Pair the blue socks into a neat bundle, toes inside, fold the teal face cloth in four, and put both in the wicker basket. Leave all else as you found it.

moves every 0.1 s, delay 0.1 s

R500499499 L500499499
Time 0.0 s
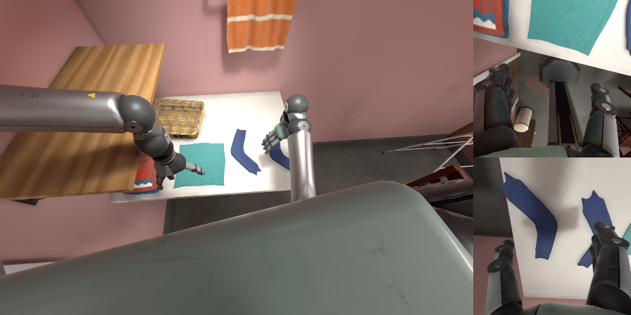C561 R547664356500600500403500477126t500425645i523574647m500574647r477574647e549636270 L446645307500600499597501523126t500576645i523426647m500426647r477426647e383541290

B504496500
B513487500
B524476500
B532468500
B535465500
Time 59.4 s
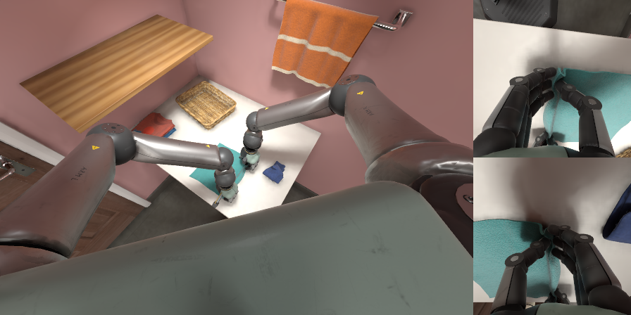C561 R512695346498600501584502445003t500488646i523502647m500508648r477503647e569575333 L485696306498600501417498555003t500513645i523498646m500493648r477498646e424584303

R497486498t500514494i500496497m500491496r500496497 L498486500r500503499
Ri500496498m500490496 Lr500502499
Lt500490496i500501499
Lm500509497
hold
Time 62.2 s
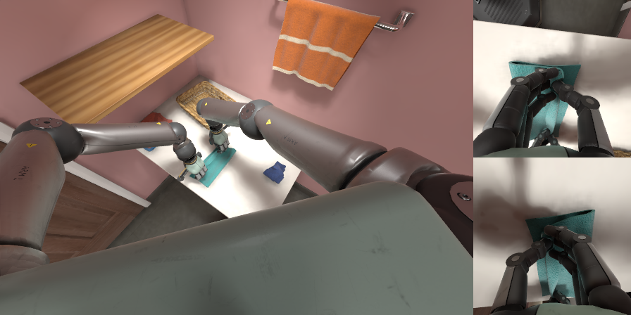C561 R476694370505600496583494445002t500490645i523497645m500510648r477499645e512583319 L450694330504600497417505555001t500510644i523501644m500491648r477502645e402575298

hold
R503499498501500500500
hold
hold
hold
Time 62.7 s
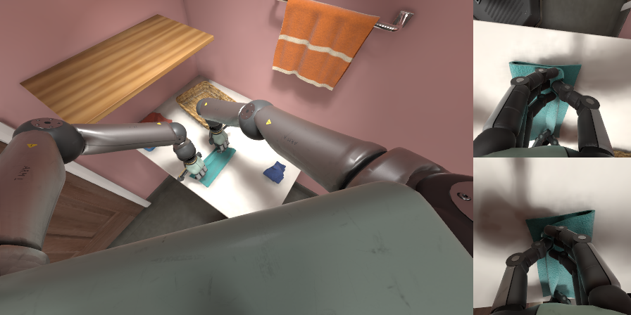C561 R476694370505600497583494445002t500490645i523497645m500510648r477499645e512583320 L450694330504600497417505555001t500510644i523501644m500491648r477502645e401575298

hold
L501499499
L502499499
hold
L501499499
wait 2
R502499498t500510495i500501500m500491497r500501500 L500499499t500492496i500499500m500508496r500499499
Rt500502498i500510502m500499498r500508501 L499499500t500499498i500491501m500501498r500491501
R501498499t500492499i500515501m500507498r500516501 L498498500t500508500i500484502m500493499r500485502
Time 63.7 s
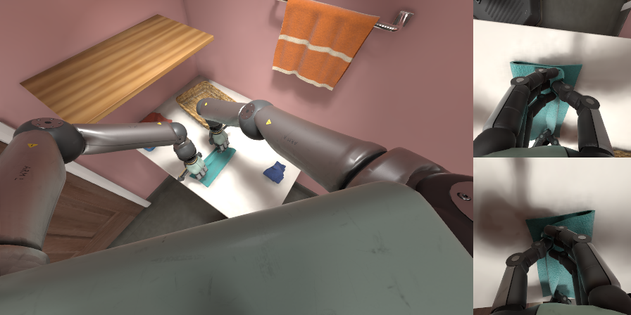C561 R476694370505600497583494445002t500490645i523497645m500510648r477500645e512584319 L451694330504600497417505555002t500510644i523500645m500491648r477502645e402575298

R500497500t500489500i500515501m500509499r500516501 L497498500t500511501i500484502m500490499r500484502
R500497499t500488500i500514501m500509500r500514501 L497498500t500511501i500488501m500490499r500486501
R500496499t500493500r500508501 L497497500t500506501m500495500
R500496500t500497500m500502500 L498496500t500502500
R499494500r500501500 L497495501
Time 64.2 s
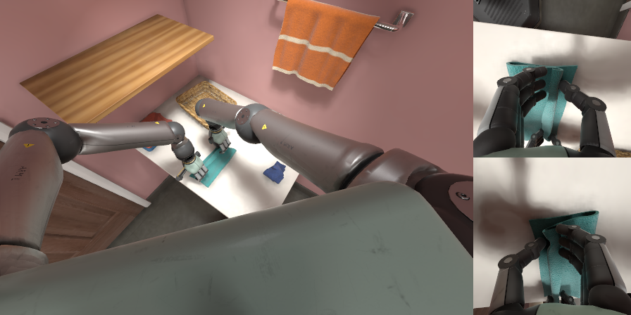C561 R475694371505600497583494445022t500480645i523516646m500519647r477518646e509585317 L449694331504600497417505555022t500521645i523483646m500481646r477483647e400575297

R498487501500500501500i500501500 L495489502
R496480502 L493482503
R496476499501502501500 L491475501501500501500
R495473496502504502500 L491470498502500502500e489478499
R492472490502510503500t500497500i500504500m500503500r500504500 L487469492502500503500t500504500i500496500m500497500r500497500
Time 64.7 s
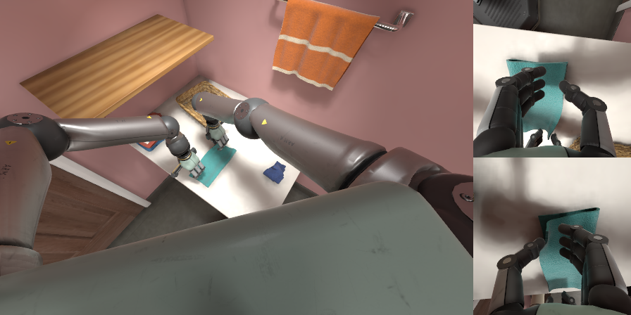C561 R472687373504600498583496444023t500479645i523519647m500519647r477519646e510580320 L445686332504600498417504555022t500521645i523481646m500481647r477481647e396570296

R488476478502520502500t500495500i500505500m500505500r500505500 L480470479501500503500m500496500r500496500
R483484467502529501500 L472473467i500496500
R478491460501535500500 L466477460
R476496457501538500500t500499500 L462480456
R476497458501539500500i500501500 L463482455
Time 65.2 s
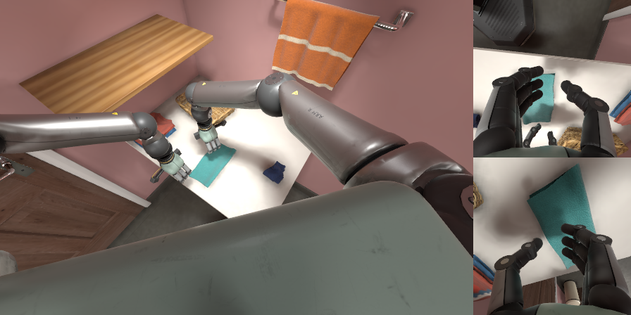C561 R463676361501600501552501414032t500475645i523523647m500524647r477524646e522573328 L432671319500600500416500555029t500524645i523477646m500477647r477477647e379558286

R478497458501540500500 L466482457e466485458
R479496459501539500500e485508490 L470483462500500501500
R479497459502539501500e482502491 L476486470
R480497461502538501500e478498491 L486492481
R483497466501533500500e479496490 L494495491
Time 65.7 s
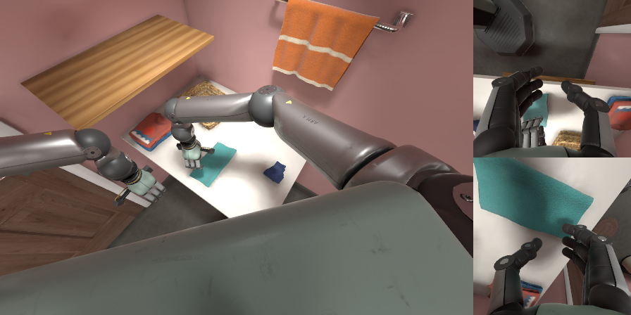C561 R451675339502600504481504402032t500474645i523524647m500524647r477524646e518578325 L415662298500600501416500555030t500524645i523477646m500477647r477477647e362552264

R489498476500523500500e485498492 L499498497
R494498487500514501500
R498499495
R501499498500501500500 L502499499
hold
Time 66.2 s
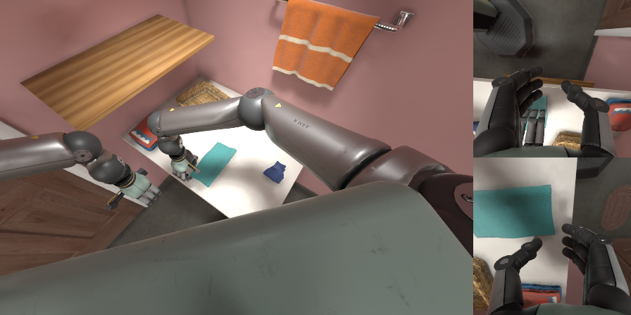C561 R445674328502600504446505416032t500474645i523524647m500524647r477524646e512577322 L413661296500600500416500555030t500524645i523477646m500477647r477477647e361551261

hold
R501499499
hold
R503499500
hold
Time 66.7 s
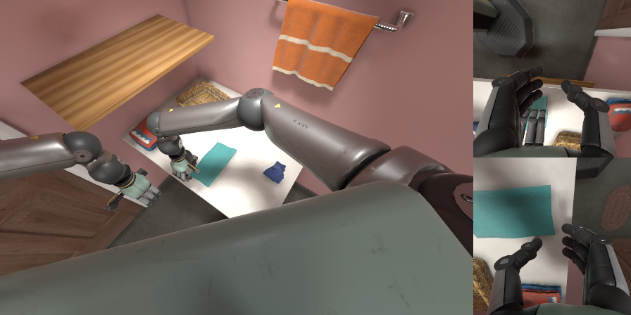C561 R445674328503600504446505416032t500474645i523524647m500524647r477524646e511577322 L413661296500600500416500555030t500524645i523477646m500477647r477477647e361551261

hold
hold
R504505499
R508512499
R514522500
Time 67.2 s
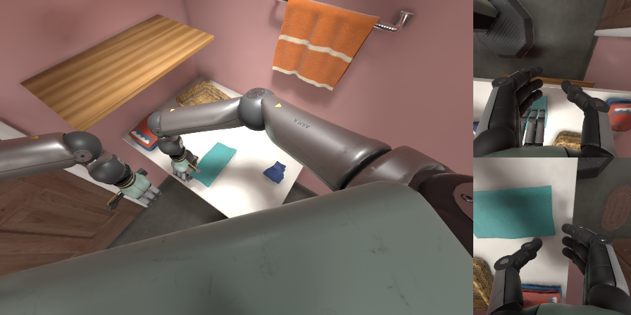C561 R445675328502600504446505416032t500474645i523524647m500524647r477524646e512577322 L413661296500600500416500555030t500524645i523477646m500477647r477477647e361551261

R519531501500499500500
R518533501
R514531500501499500500
R509526500501499500500
R504520499
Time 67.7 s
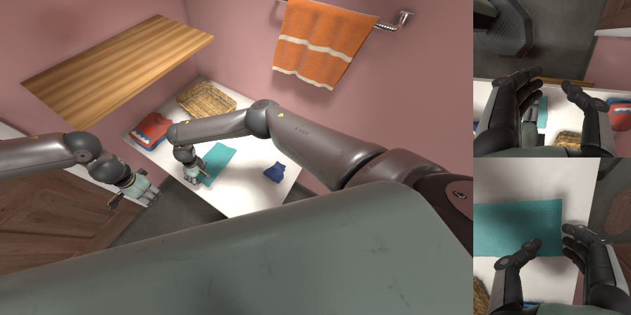C561 R453691329503600504447505416032t500474645i523524647m500524647r477524646e516586321 L413661296500600500416500555030t500524645i523477646m500477647r477477647e361551261

R501513499
R501508499
hold
Rr500501501
hold
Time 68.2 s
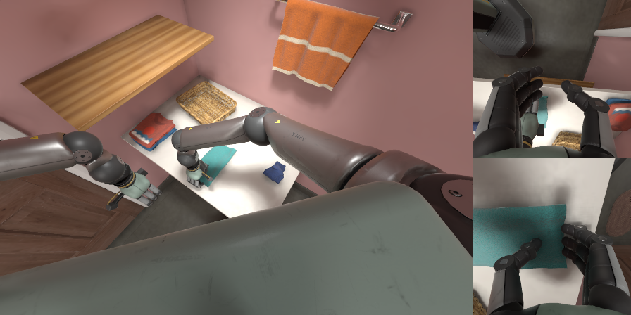C561 R453697329503600505447506415032t500474645i523523646m500523646r477523646e515589320 L413661296500600500416500555030t500524645i523477646m500477647r477477647e361551262

Ri500502501
Rt500501500i500500501m500499501r500500501
R503504501t500505500i500496500m500496500r500496500
R504503502
R504503502m500495500r500495500
R504503502t500504500i500497500m500496500r500496500
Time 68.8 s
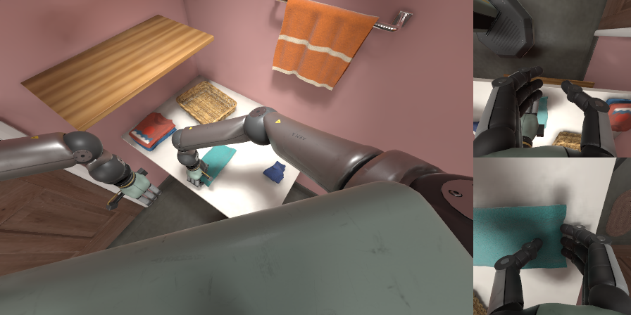C561 R454697330503600505447506415027t500476645i523521646m500521646r477521646e516589320 L413661296500600500416500555030t500524645i523477646m500477647r477477647e361551262

R504502502t500504500i500497501m500496500r500496500
R504502502t500504500i500497501m500496500r500496500
R504502502t500504501i500497501m500496501r500496501
Ri500496500m500496500r500496500
R504503501t500504500i500496500m500495500r500495500
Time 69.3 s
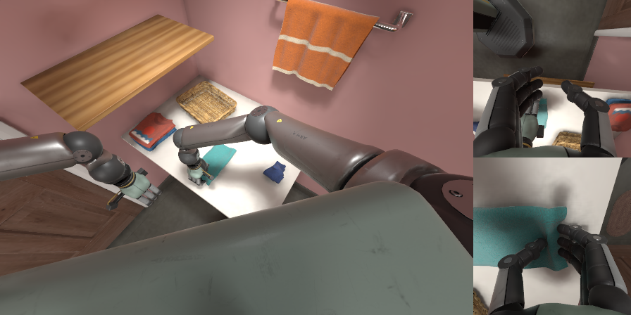C561 R455697331503600505447506415016t500481644i523516646m500516646r477516646e517588320 L413661296500600500416500555030t500524645i523477646m500477647r477477647e361551261

R504503502t500505500i500496500m500495500r500495500
R504503502i500496500m500495500r500495500
R504503502t500499500i500496500m500494499r500495500
R504503502i500496500m500493499r500495500
R504501503i500496500m500493499r500494500
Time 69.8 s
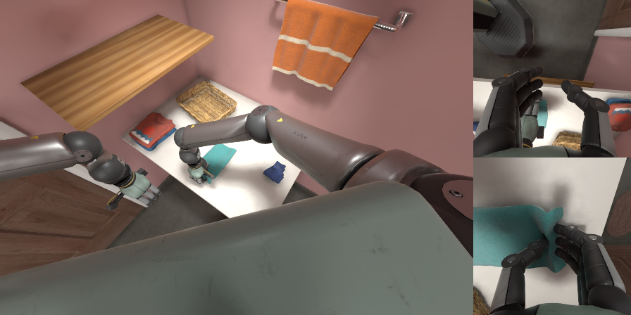C561 R455697332503600505447506415009t500485645i523511646m500512648r477510647e517588321 L413661296500600500416500555030t500524645i523477646m500477647r477477647e361551261

R505495504i500496500m500493499r500494500
R506488505i500496501m500492499r500494500
R506481505t500499500i500495500m500492499r500494499
R504478503i500495500m500492499
R503486501i500494499
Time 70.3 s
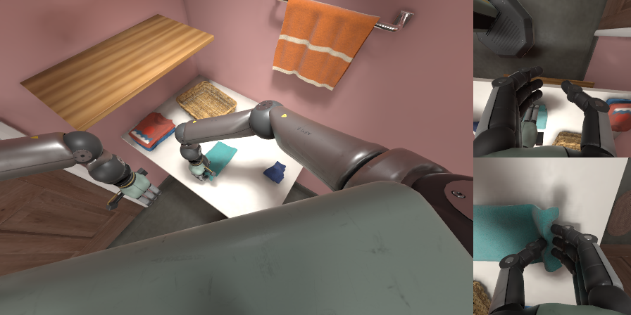C561 R457693333503600505447506415008t500482645i523507647m500508648r477504647e520586323 L413661296500600500416500555030t500524645i523477646m500477647r477477647e361551261

R501494500t500505499i500498499m500495497r500498499
Rt500509497i500497498m500493496r500496498
Rt500513496i500497498m500493496r500494498
Rt500511496r500495498
Rm500492496
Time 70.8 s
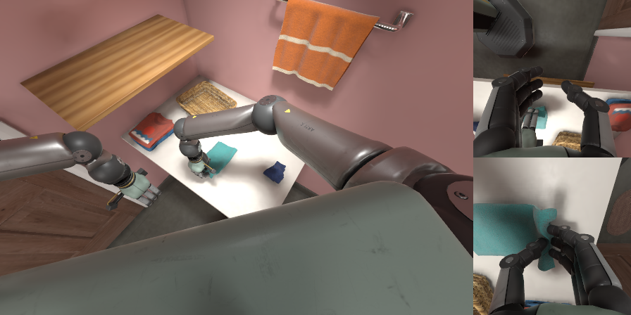C561 R457689334503600505447506415003t500483644i523501645m500505648r477498646e521584324 L413661296500600500416500555030t500524645i523477646m500477647r477477647e361551261

R502499499i500497499m500491496
R504496503r500498499
R507492509499500501500i500498499
R512485517498500501500
R517479525497500502500
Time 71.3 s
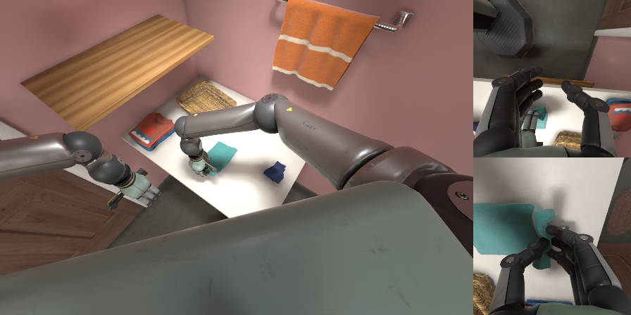C561 R458688335503600505447505415003t500484644i523500645m500505648r477496645e523583326 L413661296500600500416500555030t500524645i523477646m500477647r477477647e361551261

R520480531495500503500
R522484534492500505500
R524493536490500506500
R523503535488499507500
R521511531489500507500
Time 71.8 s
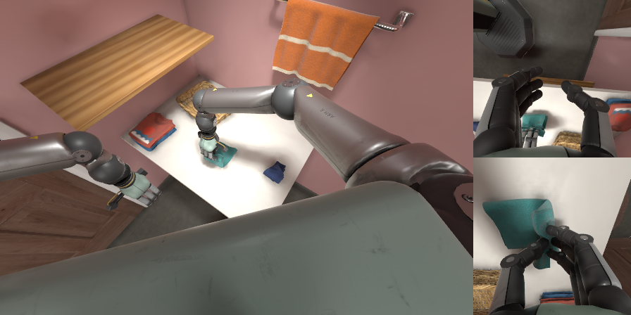C561 R469679353496600492447491416003t500485644i523500645m500505648r477496645e533577331 L413661296500600500416500555030t500524645i523477646m500477647r477477647e361551261

R518516524491500506500t500509497
R514517517492500505500e462509484
R511514513495501504500e459512480
R508510512498501503500e468516479
R506510509498500503500m500490496e484517484
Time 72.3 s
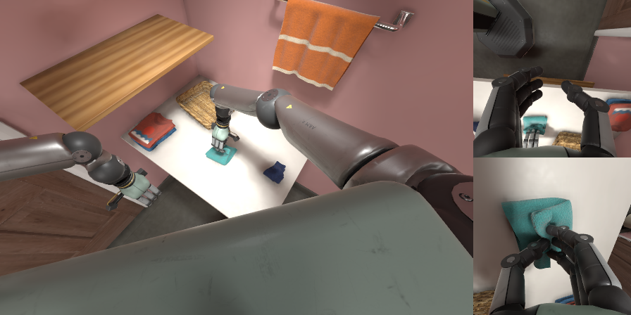C561 R476687365486596476449472418003t500486644i523500645m500506648r477496645e521582325 L412661296500600500416500555030t500524645i523477646m500477647r477477647e360551260

R507509508497500502500e498513493
R508508504497500502500e506510498
R507505500i500498499e505506500
R504502498e502503500
Re501502499
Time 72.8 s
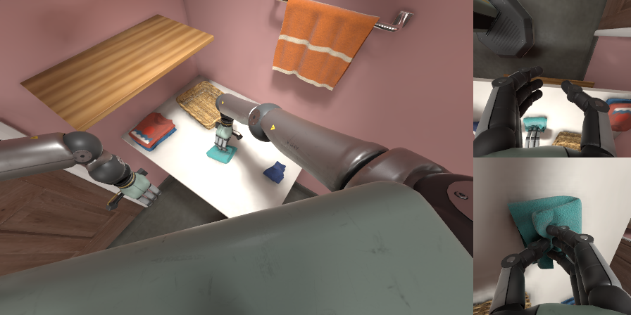C561 R479692370482594471451466420003t500486644i523500645m500506648r477496645e518588321 L413661296500600500416500555030t500524645i523477646m500477647r477477647e361551261

hold
hold
hold
R503499498t500506497i500502500m500493496r500503500
R503499499501500499500t500500499i500511502m500503498r500513502e502498502
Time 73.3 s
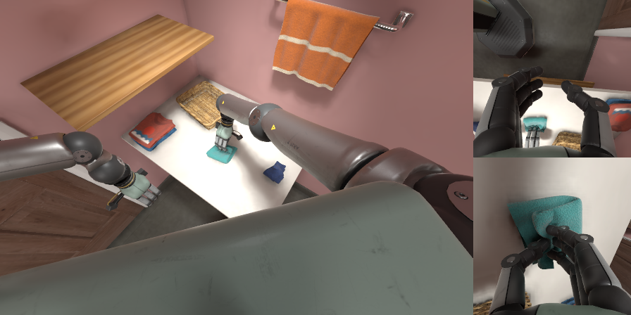C561 R479692370482594471451466420003t500486644i523500645m500506648r477496645e519588321 L413661296500600500416500555030t500524645i523477646m500477647r477477647e361551261

R504499501502500498500t500494501i500516502m500511499r500521502e502495504
R504498501502500498500t500493502i500517502m500512499
R504497500502500499500t500493502i500513501m500511499r500517501
R504497500502500499500t500496501i500506500m500508499r500509500
R505495501503500498500r500503500
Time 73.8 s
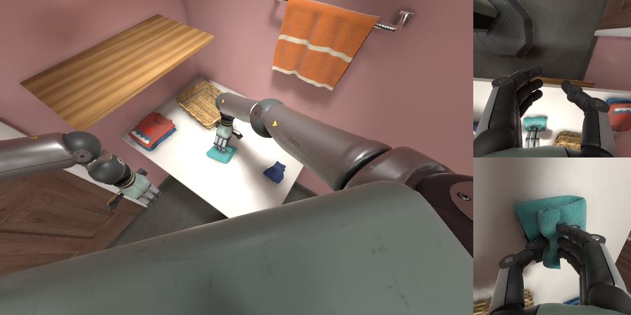C561 R480692371484595474450469419020t500481645i523518647m500518647r477517647e520585323 L413661296500600500416500555030t500524645i523477646m500477647r477477647e361551261

R505490503504500497500m500500501
R506484504506500496500m500498501r500499500
R504476501510500494500t500500499
R500469499514500492500t500499499i500501500m500499500r500501500
R489470490515500491500t500495500i500505500m500504500r500504500
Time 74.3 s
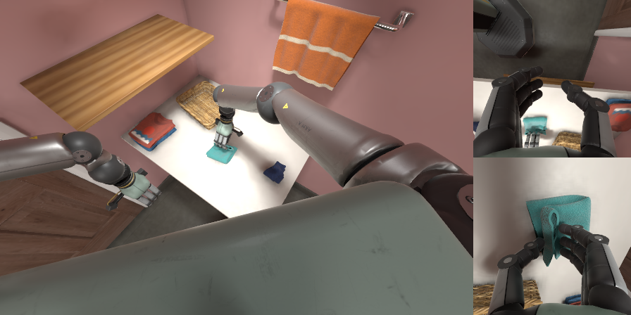C561 R482686374491598484448482417024t500479645i523519647m500520647r477520646e526575329 L413661296500600500416500555030t500524645i523477646m500477647r477477647e361551260

R477478478514500491500
R466487470510500493500
R461492467507500495500r500502500
R470497473504500497500
R481498482
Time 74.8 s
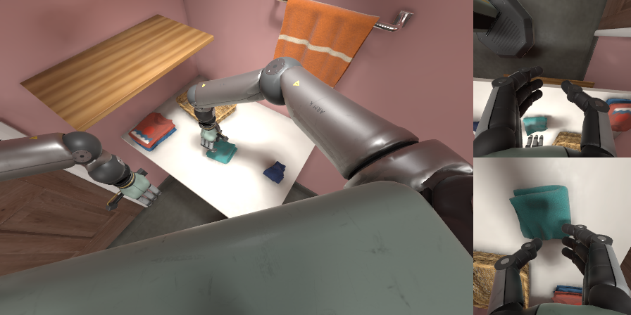C561 R468675364504600507447508416032t500474645i523524647m500524647r477524647e522565331 L413661296500600500416500555030t500524645i523477646m500477647r477477647e361551261

R493499491501501500500
R500499497
R502499499500500500500
R501499499
hold
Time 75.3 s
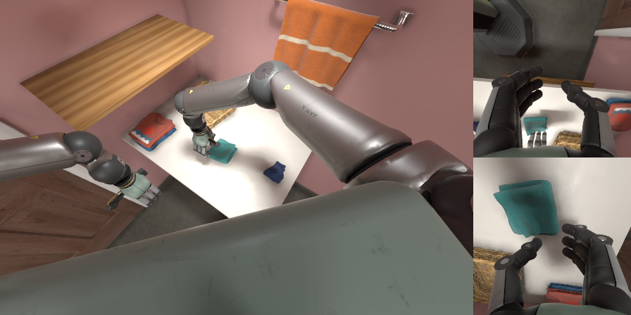C561 R463675359506599509446510416032t500474645i523524647m500524647r477524647e518565329 L413661296500600500416500555030t500524645i523477646m500477647r477477647e361551261

R501500499
R505504498500499500500
R510510498500497500500
R517519497500495500500e507508502
R523526496500494501500e513510504
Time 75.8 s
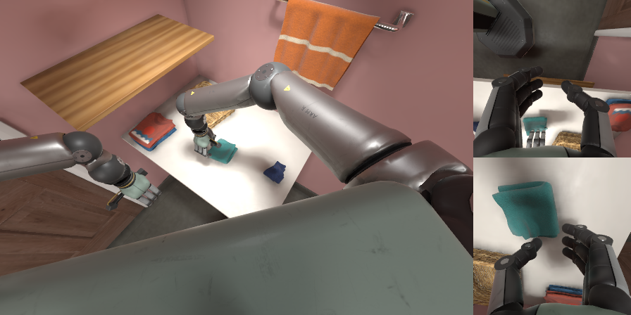C561 R464676359506599509448511415032t500474645i523524647m500524647r477524647e519566329 L413661296500600500416500555030t500524645i523477646m500477647r477477647e361551261

R522528496500494501500
R519529497500495501500
R511525497500497500500
R505520498500498500500
R502513499
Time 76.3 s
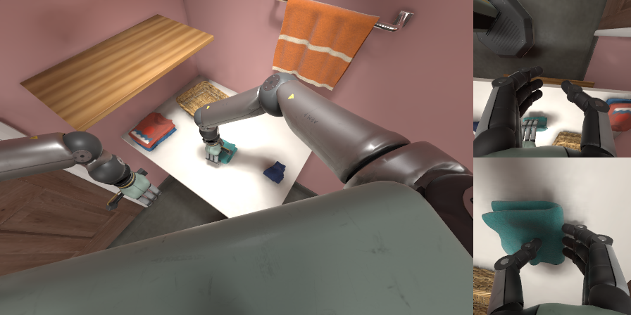C561 R473691358505600509456510411032t500474645i523524647m500524647r477524647e524574329 L413661296500600500416500555030t500524645i523477646m500477647r477477647e361551261

R501508499
hold
R501504499
hold
hold
